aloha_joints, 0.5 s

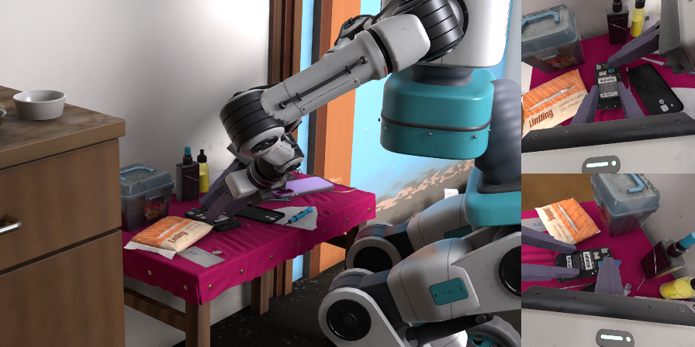R joints 59 38 -103 94 14 -27 -118, 529 -68 26, 55 45 -70, 63 -77 0, 0. L joints 60 24 -111 101 2 -52 -93, 476 -10 28, 62 -36 -70, -51 -86 -1, 43. Torso joints 88. Base. Camera -95 1618 706, 27 -91 -32, -96 -29 2
[1.046, 0.421, -1.936, 1.755, 0.032, -0.911, -1.622, 0.33, 1.025, 0.665, -1.791, 1.641, 0.250, -0.474, -2.060, 0.00, 0.088, 0.000, 0.000, 0.000]

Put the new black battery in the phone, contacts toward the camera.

[0.989, 0.438, -1.927, 1.743, -0.108, -0.897, -1.564, 0.25, 1.026, 0.659, -1.798, 1.632, 0.260, -0.473, -2.063, 0.00, 0.088, 0.000, 0.000, 0.000]
